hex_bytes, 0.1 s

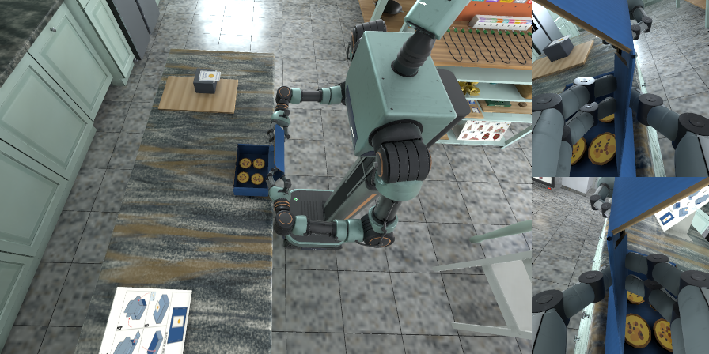R 81 868 608, -12 22 -97, -92 -39 3, 4, tips 0 -10 144, 12 11 144, -12 10 145. L 75 868 458, -7 22 97, 92 38 -3, 4, tips 0 11 144, 12 -10 145, -12 -9 146. Base. Camera 1910, 3 89 45, 100 -3 0

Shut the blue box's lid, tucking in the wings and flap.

7F88587F98398008E3FFF8008008008008008008008008007FB7AE8007C880A735FFF8007E87FA8008137FF8008127F9800800800
